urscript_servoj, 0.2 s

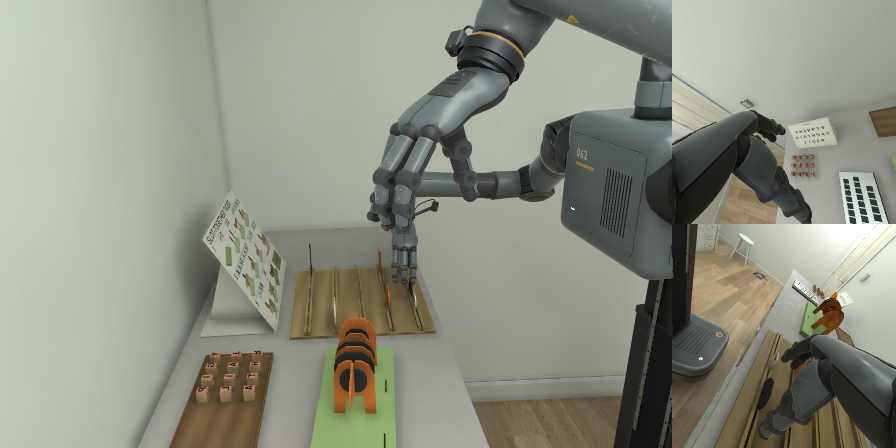R joints -18 53 16 107 92 -86 -76, 372 -431 85, 0 0 -100, 25 97 0, 88, tips 17 -6 124, 28 98 125, 6 99 124, -17 99 121. L joints 99 96 -66 95 -95 91 -134, 539 333 533, 0 0 -100, -91 -42 0, 96, tips 17 13 122, 29 -106 123, 6 -107 125, -18 -107 121. Torso joints 771. Base. Camera 686 844 701, -9 -94 -34, -99 11 -4
servoj([-0.3227, 0.9290, 0.2787, 1.8724, 1.6059, -1.4974, -1.3212]) # right
rq_move(22) # right
set_thumb([0.017, -0.006, 0.124]) # right
set_index([0.028, 0.098, 0.125]) # right
set_middle([0.006, 0.099, 0.124]) # right
set_ring([-0.017, 0.099, 0.121]) # right
servoj([1.7346, 1.6686, -1.1519, 1.6594, -1.6549, 1.5931, -2.3465]) # left
rq_move(0) # left
set_thumb([0.017, 0.013, 0.122]) # left
set_index([0.029, -0.106, 0.123]) # left
set_middle([0.006, -0.107, 0.125]) # left
set_ring([-0.018, -0.107, 0.121]) # left
set_torso([0.771])
set_base([0.000, 0.000, 0.0000])

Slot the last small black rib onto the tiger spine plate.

servoj([-0.3211, 0.9263, 0.2725, 1.8663, 1.6024, -1.4934, -1.3269]) # right
rq_move(80) # right
set_thumb([0.017, 0.005, 0.123]) # right
set_index([0.027, 0.086, 0.125]) # right
set_middle([0.006, 0.087, 0.124]) # right
set_ring([-0.016, 0.087, 0.121]) # right
